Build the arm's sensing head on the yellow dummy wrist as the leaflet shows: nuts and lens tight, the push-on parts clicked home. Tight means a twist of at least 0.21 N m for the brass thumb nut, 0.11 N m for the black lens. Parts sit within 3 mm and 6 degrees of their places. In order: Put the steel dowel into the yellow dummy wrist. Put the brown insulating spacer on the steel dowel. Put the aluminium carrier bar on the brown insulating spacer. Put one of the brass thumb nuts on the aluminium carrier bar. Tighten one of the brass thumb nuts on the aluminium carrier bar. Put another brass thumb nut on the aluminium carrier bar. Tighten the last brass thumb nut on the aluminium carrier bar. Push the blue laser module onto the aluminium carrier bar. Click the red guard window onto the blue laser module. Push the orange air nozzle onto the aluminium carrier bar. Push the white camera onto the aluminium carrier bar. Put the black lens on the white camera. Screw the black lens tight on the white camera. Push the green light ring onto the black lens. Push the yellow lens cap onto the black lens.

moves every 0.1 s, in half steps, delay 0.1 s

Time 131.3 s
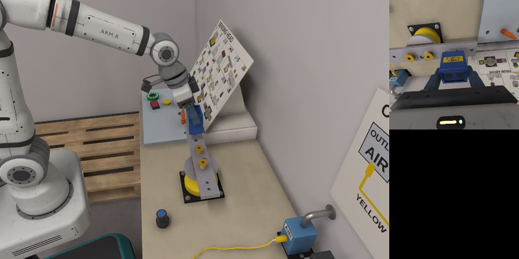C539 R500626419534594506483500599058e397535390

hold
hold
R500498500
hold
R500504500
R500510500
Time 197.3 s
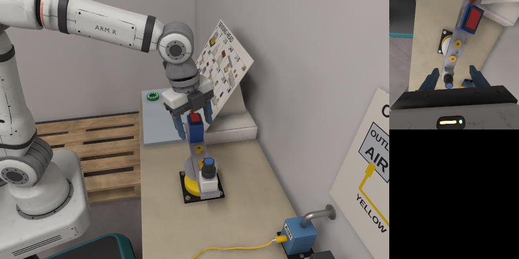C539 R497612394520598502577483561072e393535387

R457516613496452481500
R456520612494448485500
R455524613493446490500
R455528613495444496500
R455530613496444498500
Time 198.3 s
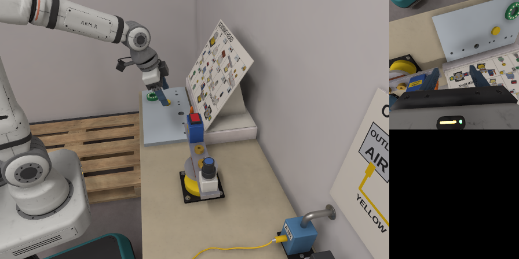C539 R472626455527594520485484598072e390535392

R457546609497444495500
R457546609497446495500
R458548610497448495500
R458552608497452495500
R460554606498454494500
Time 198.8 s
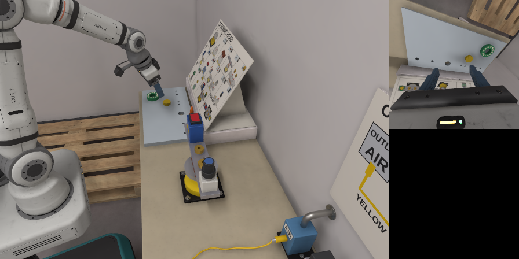C539 R460639484520594527439490579072e399538407

R463558604499458491500
R467560602499462491500
R472564593499468491500
R480566580500474490500
R490554556501482494500
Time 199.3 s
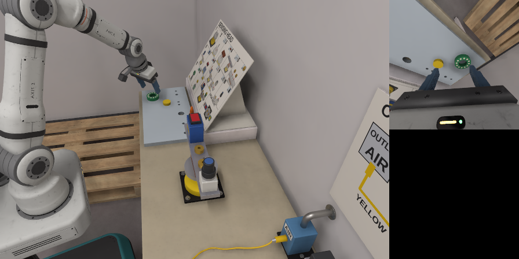C539 R451653509517593531416497555072e404544424

R497536531500490497500
R501520512
hold
hold
hold
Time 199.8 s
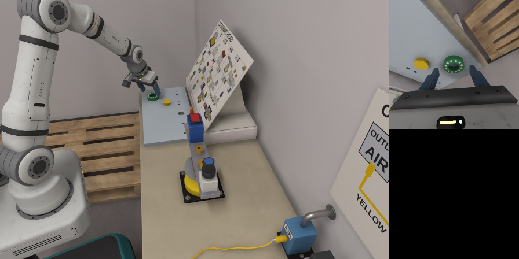C539 R450662517517593533412500547072e406549432

R502506503
R503514505
R505518507
R505520507
R503518505
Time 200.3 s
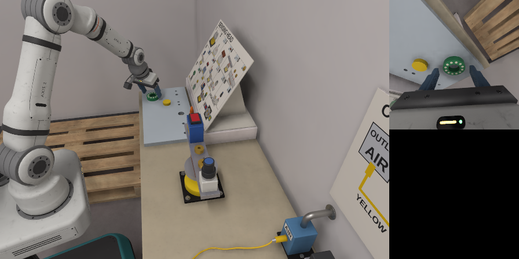C539 R451664518517593533412500547072e407551434

R502512503500498500460
R501506504500498500460
R500504503500500500460
R500502500500500500460
R500500500500500500460
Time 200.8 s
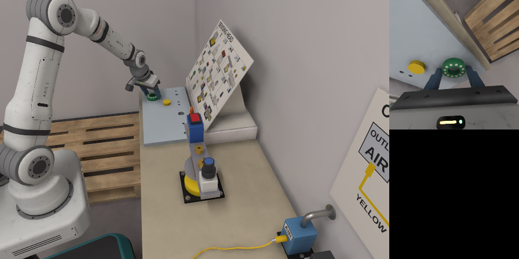C539 R451667519517593533411500546055e408552436

R500500500500500500490
R500500500500500500490
R500500500500500500490
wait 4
R499492498
R500480497500502500500
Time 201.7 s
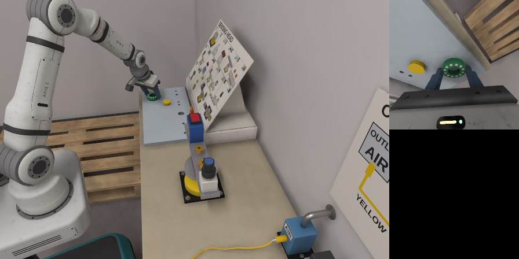C539 R451667519517593533411500546054e409552436

R503456490500504500500
R508434480500508500500
R516420457500512500500
R525420438500514500500
R530426425500516500500
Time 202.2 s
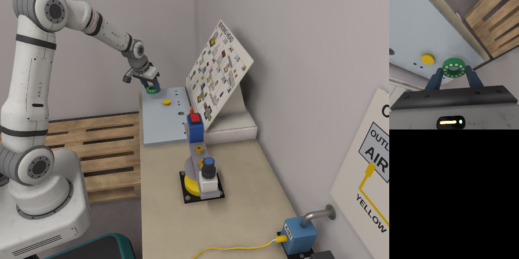C539 R454652512519593532415500552054e404545424

R530434418500518500500
R533442411499520498500
R536446409499522498500
R536450406498524501500
R535454404498524501500
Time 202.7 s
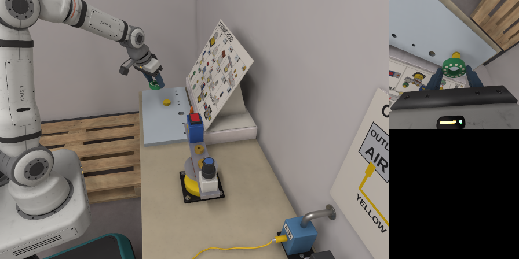C539 R462636492525592529424500565054e399538408

R537458403499526498500
R538460402499526498500
R537462400498526501500
R537466400498528501500
R539468399499528498500
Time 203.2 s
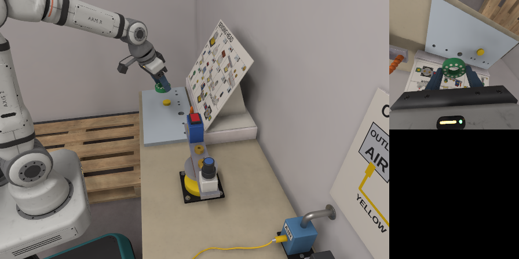C539 R473624462530593522444499583054e389535392

R539468399499528498500
R539470396498528501500
R539474396498526501500
R539476396499526498500
R538476397499528498500
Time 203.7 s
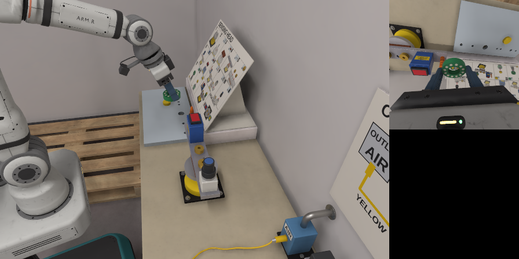C539 R483617438534593514464499593054e384534387

R539476396497526500500
R541480395497526500500
R540484394500526500500
R538486395500524500500
R540488394497522500500
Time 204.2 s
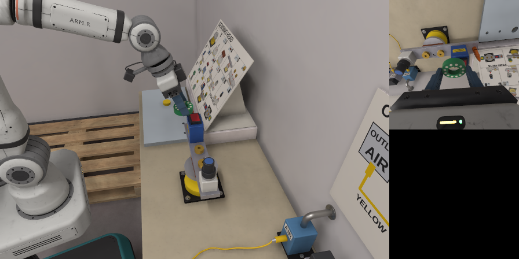C539 R493611410537593505488499599054e383534386

R540492394497520500500
R540498394499520498500
R539504396500518500500
R537516403498516501500
R532528416497512500500
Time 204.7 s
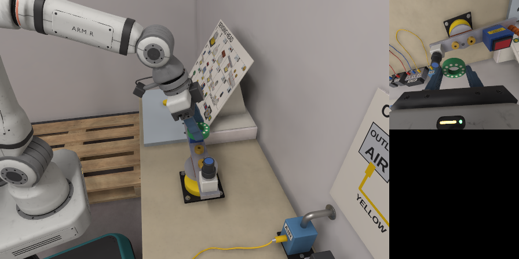C539 R503609381537593499506499600054e391535385

R522532445499508498500
R510528473499506498500
R503516490
hold
R500500500
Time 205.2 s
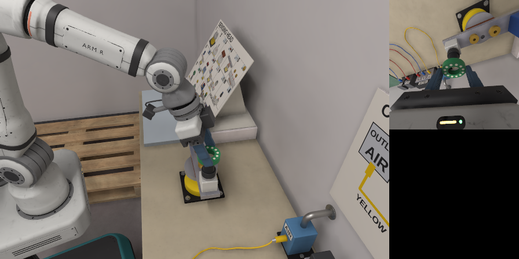C539 R508616369537593495513500599054e398535383

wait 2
R500506500
R500512500
R500516500
R500516500
R500512500
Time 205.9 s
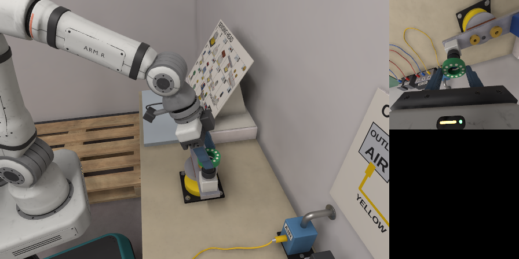C539 R508618369537593495513500599054e398536383

R500508500
R500504500
hold
hold
R500506500
R500514500
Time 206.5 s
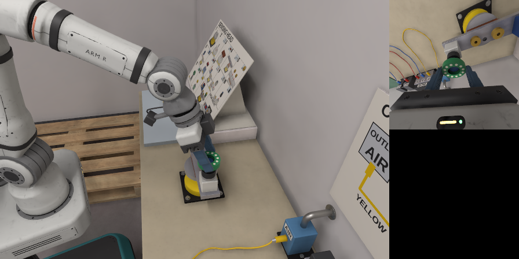C539 R508621369537593495513500599054e399536383

R500522500
R503526500
R503526500
R502522499
R502520499
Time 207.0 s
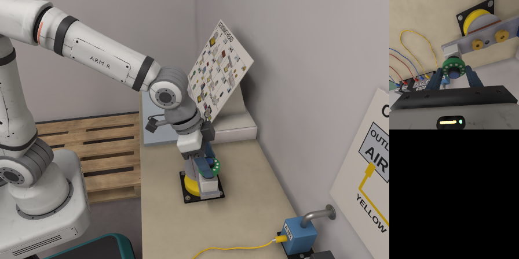C539 R509626369537593495513500599054e401536383

R502524499
hold
hold
R502514499
R500506500
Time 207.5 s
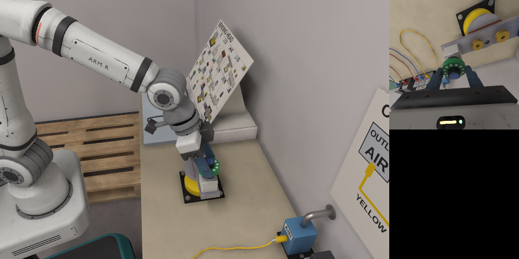C539 R508626369539592495513500599054e401536383

R500500500
R497496500
hold
hold
R497494500501500502513
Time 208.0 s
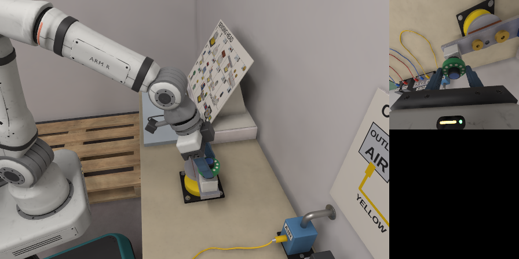C539 R508626369538593495513500599054e401536383

hold
R498494501
hold
hold
hold
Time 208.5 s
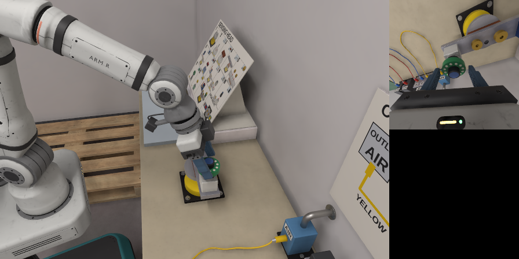C539 R508625369537593495514500599067e401536383

hold
hold
R497494500
R493484500500500500484
R485466506500498500500
R477454516500494500500
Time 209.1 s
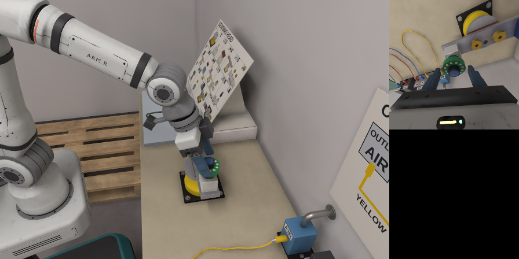C539 R507623369537593495513500599060e400536383

R466452541500490503500
R457458567500488503500
R456474587500486503500
R458490596501482504500
R463504600501480504500
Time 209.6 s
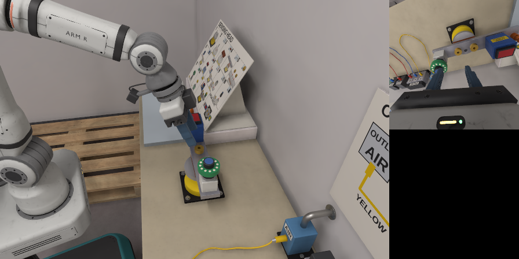C539 R497613385536593499503501600051e387534385

R465514603501478504500
R467518602502478503500
R469522602504476502500
R469526602503474500500
R469528602501474502500
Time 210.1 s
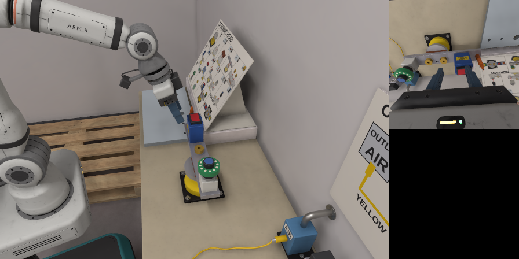C539 R487617412533594506482500598051e382534386

R473530600503474500500
R474534602503474500500
R474536602503474500500
R475536601503472500500
R476538598503472500500
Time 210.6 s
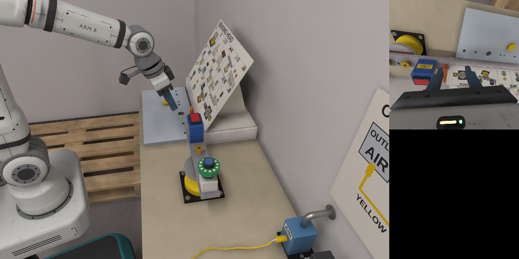C539 R480625440530594514459499591051e386534388

R477540599502474499500
R477542599502474499500
R477544599502474499500
R479546598503476498500
R480546597503478498500
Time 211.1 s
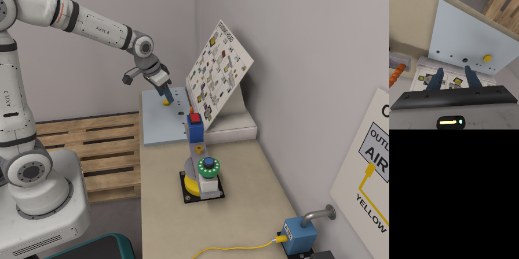C539 R473636466527594522438499579051e395536397

R482548596502478499500
R481552594502478499500
R482556593502480499500
R486558591502482499500
R492560582503484498500
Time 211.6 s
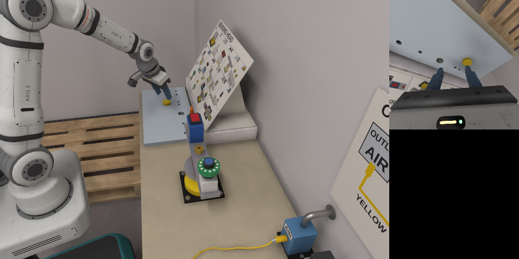C539 R467651493523593528423500564051e407543417

R495558569503488498500
R499546547502492499500
R501532526
R501516509502498499500
R501504502
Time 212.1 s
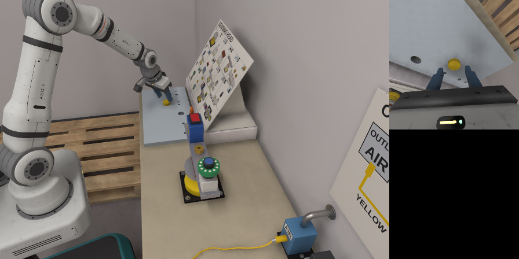C539 R467662505522593530419500559051e412549428

hold
hold
R502512503
R505524507
R506524508
R505516507500500500460
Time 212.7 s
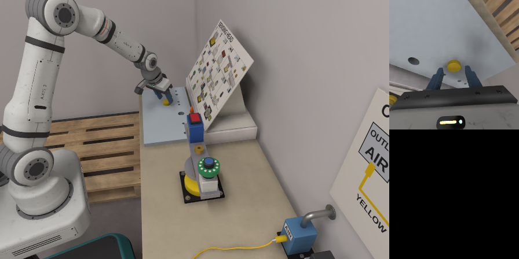C539 R467665505522593530419500559051e413550429

R502510503500500500460
R501508502500500500460
R500502500500500500460
R500500500500500500465
hold
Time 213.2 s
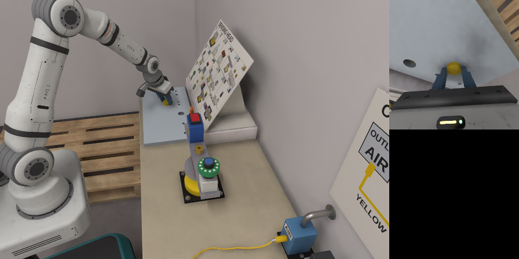C539 R468667506522593530419500559033e415552431

hold
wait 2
R500492500
R500480497
R503458490500502500500
R505438479500506500500
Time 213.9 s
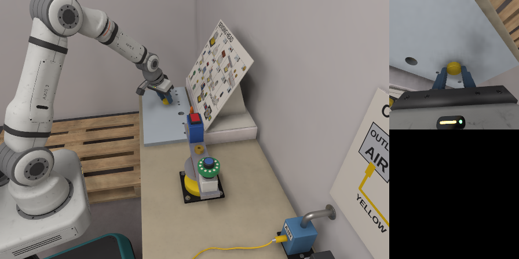C539 R468663506522593530419500559033e413550429

R511426460500512500500
R518422438500516500500
R521428426500516500500
R524436419498518501500
R525442414498520501500
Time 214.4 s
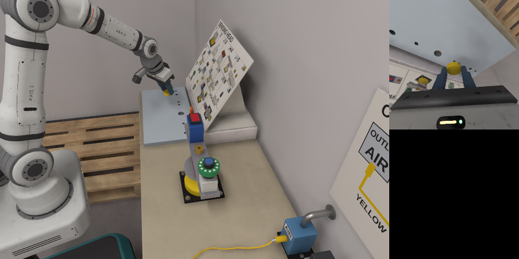C539 R472645491526592528427500568033e407542416

R527446410500520500500
R526450406500522500500
R526456406498524501500
R528458404497524500500
R530460403497526500500
